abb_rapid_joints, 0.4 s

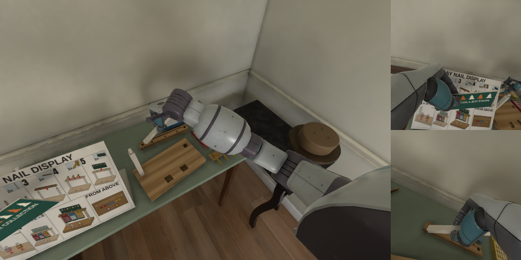R joints 42 30 -38 111 23 -74 42, 689 -73 920, 6 17 -98, 99 11 8, 4, tips 21 40 153, 24 73 155, 9 55 79. L joints -27 40 44 137 79 -56 38, 406 393 1059, 23 -70 -68, -95 -31 1, 0, tips 22 -51 153, 24 -69 154, 9 -56 79. Torso joints 537. Base. Camera 140 -30 1511, 60 -25 -76, -38 -92 0
T_ROB_R: MoveAbsJ [42.3,30.1,-38.1,110.6,23.5,-73.7,42.0], vmax, fine, tool0;
T_ROB_R: g_MoveTo 3.8;
T_ROB_R: Set_thumb [21.1,39.9,152.8];
T_ROB_R: Set_index [24.0,73.0,154.7];
T_ROB_R: Set_middle [9.0,55.3,79.5];
T_ROB_L: MoveAbsJ [-27.5,39.7,44.5,136.6,79.2,-55.8,37.8], vmax, fine, tool0;
T_ROB_L: g_MoveTo 0.0;
T_ROB_L: Set_thumb [21.6,-51.3,152.7];
T_ROB_L: Set_index [24.5,-69.3,154.3];
T_ROB_L: Set_middle [8.6,-56.3,78.6];
Set_torso [537.3];
Set_base [0.0,0.0,0.0];

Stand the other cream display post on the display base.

T_ROB_R: MoveAbsJ [44.9,34.0,-45.0,118.1,13.2,-85.2,39.2], vmax, fine, tool0;
T_ROB_R: g_MoveTo 0.0;
T_ROB_R: Set_thumb [22.4,50.7,149.8];
T_ROB_R: Set_index [25.4,62.1,151.3];
T_ROB_R: Set_middle [9.0,54.8,79.6];
T_ROB_L: MoveAbsJ [-27.5,39.8,44.6,136.7,79.2,-55.8,37.8], vmax, fine, tool0;
T_ROB_L: Set_thumb [22.7,-62.0,148.8];
T_ROB_L: Set_index [25.8,-60.0,151.2];
T_ROB_L: Set_middle [8.6,-55.8,78.9];
Set_base [-0.1,0.0,0.0];
